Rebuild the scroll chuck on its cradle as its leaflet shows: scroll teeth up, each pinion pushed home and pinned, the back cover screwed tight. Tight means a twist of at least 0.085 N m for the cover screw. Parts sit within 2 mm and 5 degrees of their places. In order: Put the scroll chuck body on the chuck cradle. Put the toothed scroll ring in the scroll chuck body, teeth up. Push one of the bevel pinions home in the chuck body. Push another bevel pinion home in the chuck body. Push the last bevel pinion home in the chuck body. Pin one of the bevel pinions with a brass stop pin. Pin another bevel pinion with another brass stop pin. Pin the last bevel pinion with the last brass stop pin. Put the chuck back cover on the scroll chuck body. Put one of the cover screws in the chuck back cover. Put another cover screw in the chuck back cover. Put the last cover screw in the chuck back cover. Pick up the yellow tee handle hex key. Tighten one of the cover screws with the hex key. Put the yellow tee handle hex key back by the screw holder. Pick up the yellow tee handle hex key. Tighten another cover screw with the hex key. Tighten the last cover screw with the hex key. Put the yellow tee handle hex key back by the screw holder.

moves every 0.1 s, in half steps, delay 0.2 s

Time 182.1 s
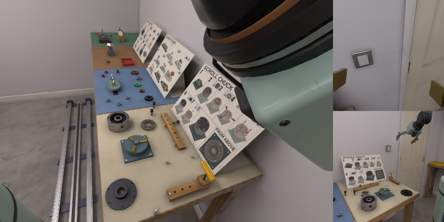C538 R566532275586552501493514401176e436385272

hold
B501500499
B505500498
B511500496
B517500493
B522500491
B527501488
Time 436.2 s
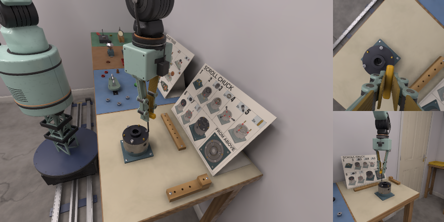C538 R490593360500600500556500583014e418427408

R500500500500552500500
R500500500500548500500
R500500500500532500500
hold
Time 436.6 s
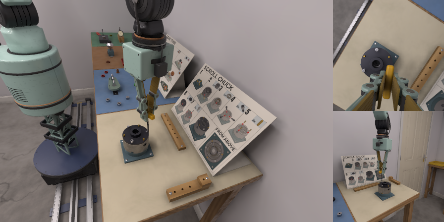C538 R490593360500600500574500567014e418427408

hold
hold
R500500500500522500500
R500500500500544500500
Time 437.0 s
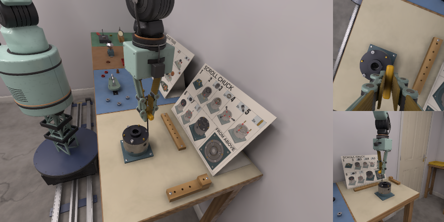C538 R490593360500600500583500556014e418427408

R500500500500552500500
R500498500500548500500
R500498500500530500500
R500500500500512500500
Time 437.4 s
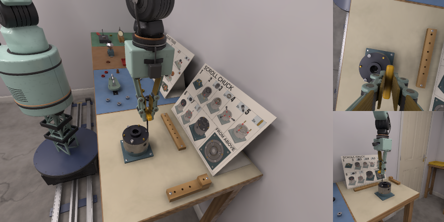C538 R490593360500600500594500534014e418427408

hold
hold
R500498500500522500500
R502498501500544500500
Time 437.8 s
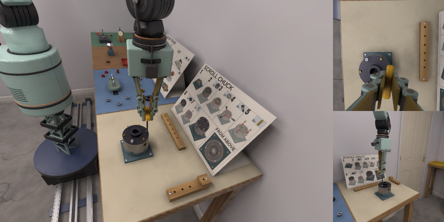C538 R490593360500600500598500521014e418427408

R502500501500552500500
R500500500500548500500
R500500500500530500500
R500500500501512498500
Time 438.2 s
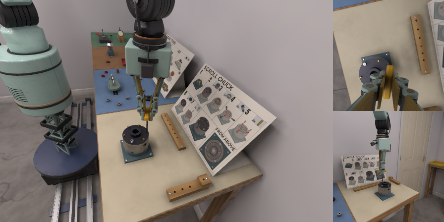C538 R490593360500600500600500497014e419427408

R500500500
hold
R499500502500504500500
R500500500499522502500
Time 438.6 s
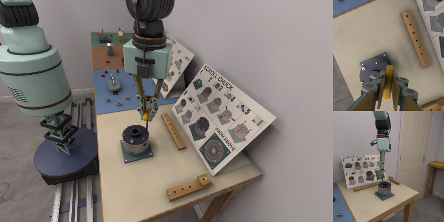C538 R490593360500600500599500483014e418427408

R500500500500540500500
R500500500500550500500
R500500500500550500500
R500500500500532500500
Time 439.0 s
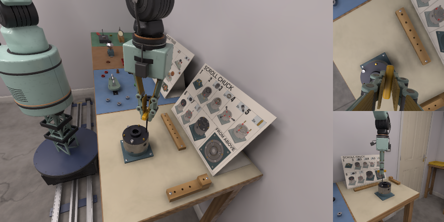C538 R490593360500600500595500469014e418427408

R500500500
hold
hold
R500500500500522500500
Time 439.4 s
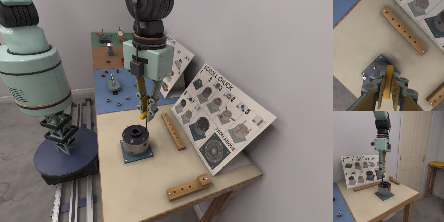C538 R490593360500600500585500447014e418427408

R500500500500544500500
R500500500500554500500
R500500500500548500500
R500500500500530500500
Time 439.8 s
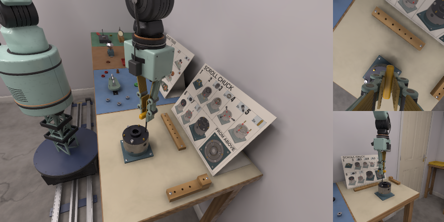C538 R490593360500600500573500431014e418427408

hold
hold
R500498500500500500500
hold
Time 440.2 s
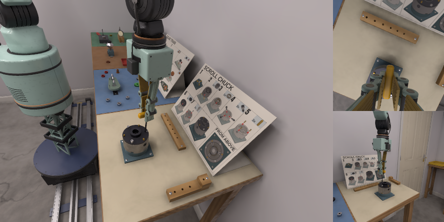C538 R490593360500600500559500419014e418427408

R500500500500504500500
R500500500500522500500
R500500500500542500500
R500500500500552500500
R500500500500548500500
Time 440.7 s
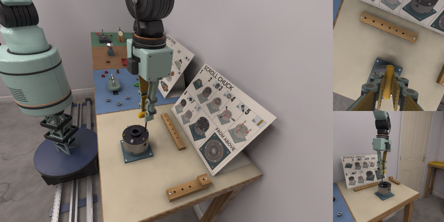C538 R490593360500600500554500416014e418427408

R500500500500530500500
hold
hold
R500500500500500500500
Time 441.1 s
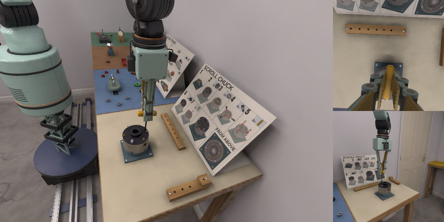C538 R490593360500600500525500403014e418427408

R500500500500504500500
R500500500500522500500
R500500500500540500500
R500500500500550500500
R500500500500550500500
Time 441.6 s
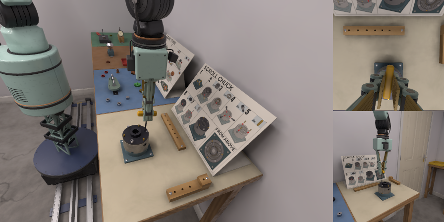C538 R490593360500600500519500402014e418427408

R500500500500532500500
hold
hold
R500500500500516500500
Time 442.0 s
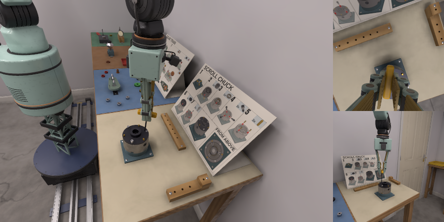C538 R490593360500600500487500401014e418427408

R500500500500532500500
R500500500500538500500
R500500500500536500500
R500500500500522500500
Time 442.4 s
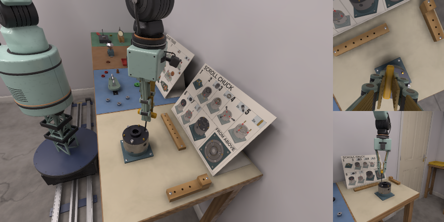C538 R490593360500600500476500403014e418427408

R500500500500508500500
hold
hold
R500494500
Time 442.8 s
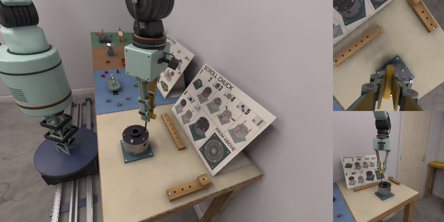C538 R490593360500600500460500408014e418427408

R500488500
R500480500
R500478500
R504478498500496500500
R509484495500490500500
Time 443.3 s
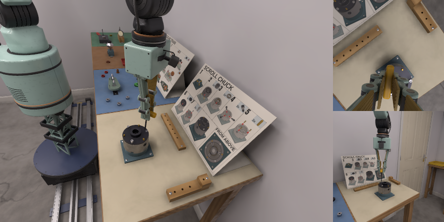C538 R490591360500600500460500408014e417426409

R517492488500480500500
R522502482501472498500
R527506478501466498500
R530508475501462498500
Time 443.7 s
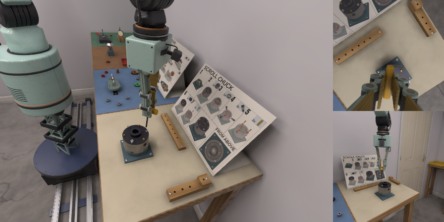C538 R491587359500600500467500406014e417426409

R532506477501460498500
R532508477500460497500
R532508477501462496500
R530506475501462496500
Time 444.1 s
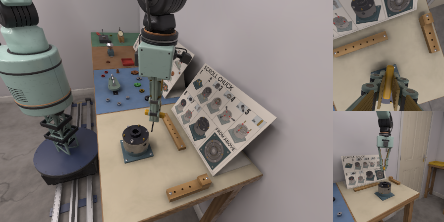C538 R497588354500600502493502400014e421431405

R530508475501462496500
R532508477501462496500
R532508477500462497500
R530508475500460497500
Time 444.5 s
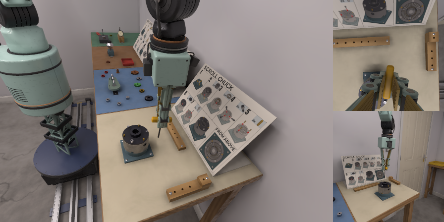C538 R504590349501600503521503402014e424437402

R530508475500460497500
R529508477501462496500
R532510477501462496500
R532508477503462497500
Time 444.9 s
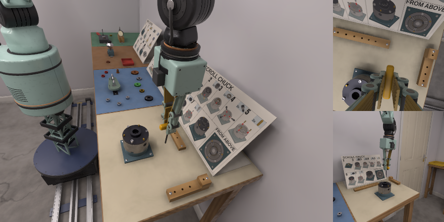C538 R510591344501600504548503412014e428443398

R532508477501462498500
R532508477500462497500
R532508477500460497500
R532506477501460496500
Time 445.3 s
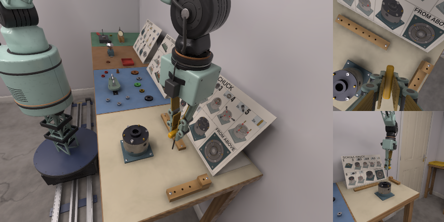C538 R516593339501600506570504429014e432451394

R532508477501462496500
R532508477501462496500
R532510477500462497500
R532508477500462497500
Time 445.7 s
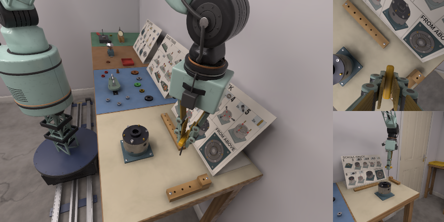C538 R523594334500600507587503451014e436459391

R532508477500462497500
R532508477501462496500
R532510477501460496500
R532510477503460497500
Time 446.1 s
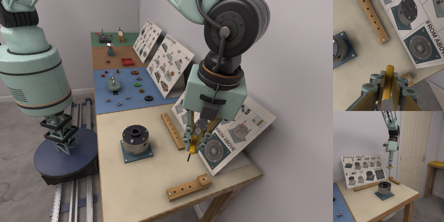C538 R529596329499600508597502478014e440469387

R532508477500462497500
R532510477500462497500
R530510478500464497500
R528514481500468497500
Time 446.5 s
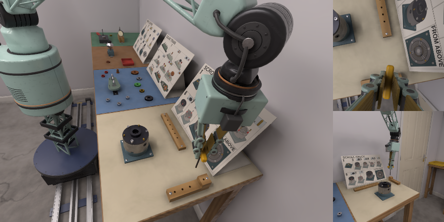C538 R535598324498600509600501506014e445481384

R521518486501476498500
R513518490501484498500
R508514493501492498500
R503510497
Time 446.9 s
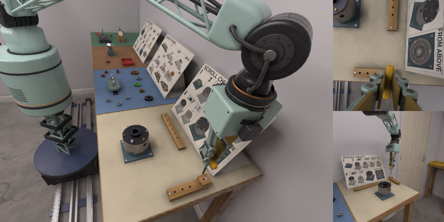C538 R541600321497600509596500529014e449495381

R501504498498500499500
R500502500
hold
hold
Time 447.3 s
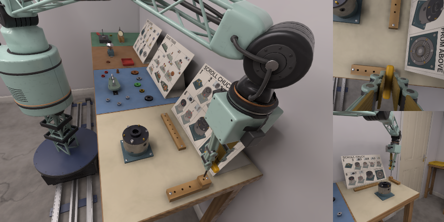C538 R542602320497600510595499532014e450499380

R502500501497498500500
R503502500493496502500
R503510500493496502500
R501518498
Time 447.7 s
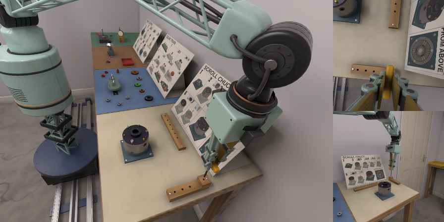C538 R542602320498600509594499533014e450498381

R500520500
R500516500
hold
R498504499
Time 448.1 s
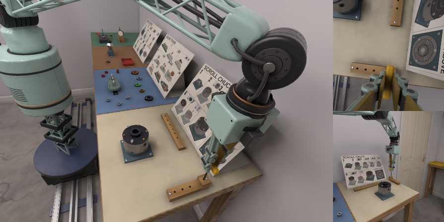C538 R542605320496600506594502535014e451498382

hold
hold
R500504500
R500508500
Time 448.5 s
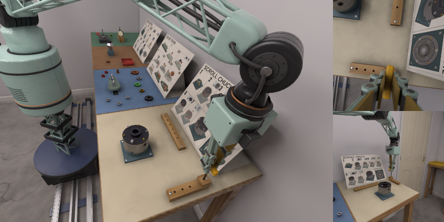C538 R542607320497600506594501534014e450498382

R500518500
R500524500
R500530500
R500528500
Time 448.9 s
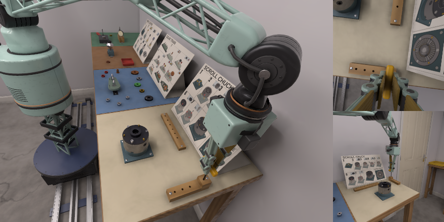C538 R542608320497600506594501534014e451499382

R500522500
R500512500
hold
R500502500
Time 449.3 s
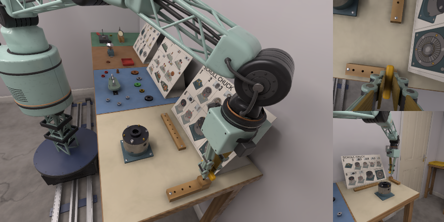C538 R542614320496600506594501534014e451502381

hold
hold
R500500500500500500513
hold
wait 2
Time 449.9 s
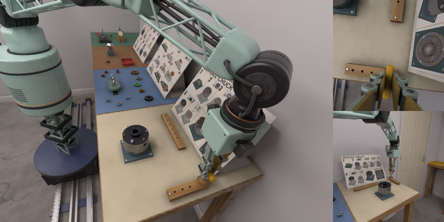C538 R542614320497600506594501534014e451502381

hold
hold
hold
hold
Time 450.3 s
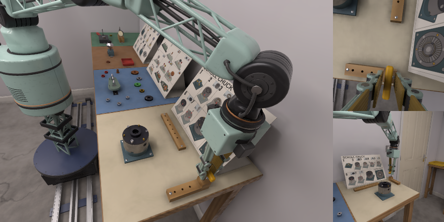C538 R542614320497600506594501534027e451502381

hold
R500498500497500497500
R500496500494500495500
R498492499491500495500
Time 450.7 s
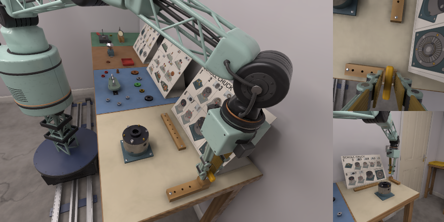C538 R542614320497600506594501534027e451502381

R500494497491500495500
hold
hold
R500500500
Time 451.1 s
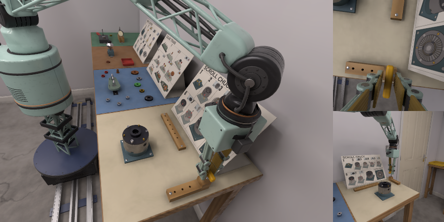C538 R542614319500600501594500534027e450494384

hold
R500498500500500500484
R500500500
hold
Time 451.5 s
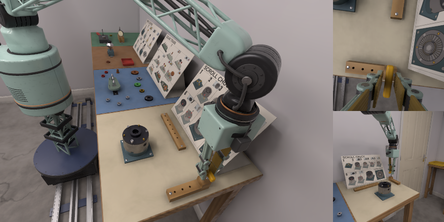C538 R542613319500600500594500534027e450492384

hold
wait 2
R500494500500500500496
R500486500
R500472500
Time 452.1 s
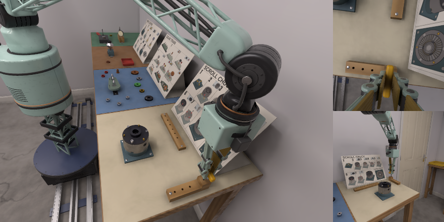C538 R542613319500600500594500534014e450492384

R500462500
R500452500
R499450502
R497454503500496500500
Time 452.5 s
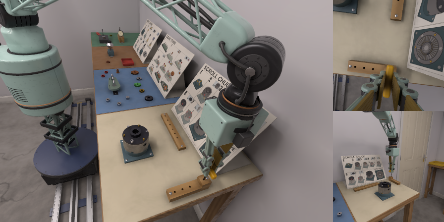C538 R542608319500600500594500534014e449489384

R492464507500492500500
R483478512502482501500
R475486518502474501500
R467488525502466501500
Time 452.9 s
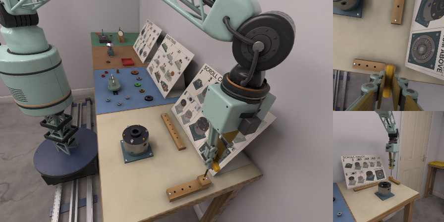C538 R541599320501600500593500537014e447483386

R462490528499462502500
R461490530500460503500
R461490530500460503500
R462490528502460501500
